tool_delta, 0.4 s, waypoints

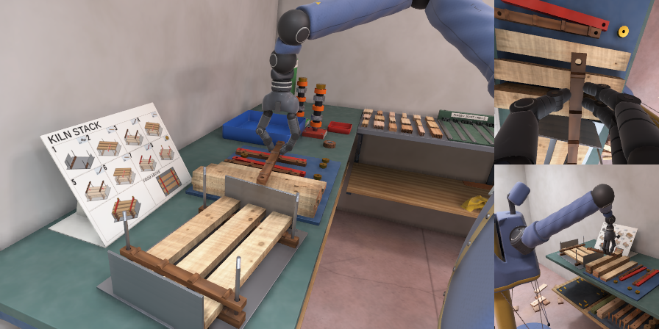R 114 351 991, 2 100 1, 96 -2 -27, 18, tips 0 -21 175, 15 20 177, -15 20 177. Base. Camera 1372, 2 39 92, 100 -5 0

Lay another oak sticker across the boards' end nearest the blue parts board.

R470489495499500448485t500519492i500484494m500484494 B500500500
